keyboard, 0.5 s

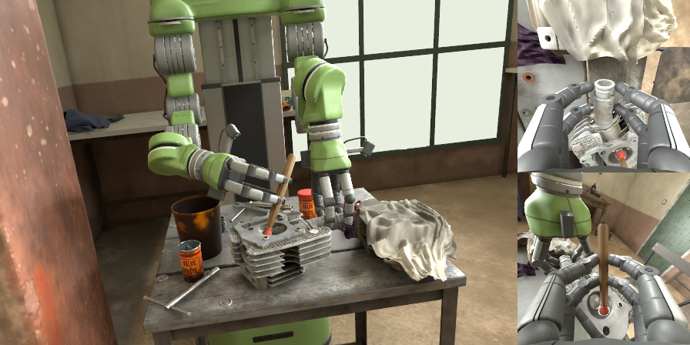R 15 235 652, 86 21 -47, -37 -39 -84, 7, tips 19 -12 146, 18 12 146, -18 11 146, -18 -12 145. L 115 314 685, 4 98 -17, 10 -18 -98, 30, tips 19 24 146, 18 -22 146, -18 -23 146, -18 24 146. Base. Camera 398, -3 29 96, 100 9 0

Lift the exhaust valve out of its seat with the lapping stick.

R> x7 L> r9 w2 z14 thumb 0 2 0 index 0 -3 0 middle 0 -3 0 ring 0 3 0
